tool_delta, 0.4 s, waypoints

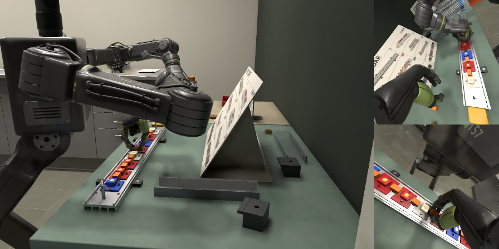R -159 325 886, 1 100 -1, -100 1 8, 9, tips 16 35 124, 24 59 125, 7 58 125, -10 43 56, -22 42 51. L -51 234 1139, -1 100 2, -38 -2 93, 26, tips 15 -27 125, 24 -67 125, 6 -68 126, -10 -40 66, -21 -39 59. Base. Camera 368, 0 28 96, 100 0 0

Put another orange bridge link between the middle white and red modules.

R504503501500500500491t501518494i499492497m499490496r500500500l500500500 L500500500500500500499t500500500i500500500m500500500r500500500l500500500 B500500500
